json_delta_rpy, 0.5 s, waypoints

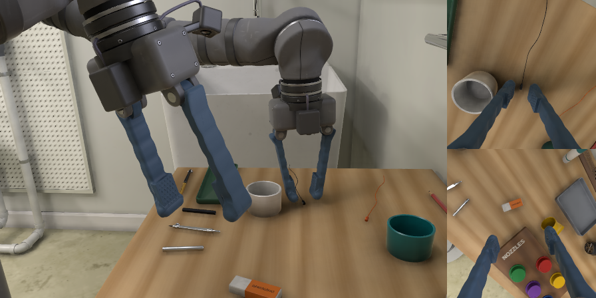R 533 -280 154, 30 -2 -95, 78 -57 26, 80. L 678 -12 26, 4 -1 -100, 99 12 4, 24. Camera 582 -636 338, -6 94 -35, 100 4 -5

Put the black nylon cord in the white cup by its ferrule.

{"right": {"position": {"x": -0.2, "y": 0.1, "z": 0.1}}, "left": {"position": {"x": -0.1, "y": -1.2, "z": -10.2}, "rotation": {"roll": 0.5, "pitch": -0.3, "yaw": -0.8}}}
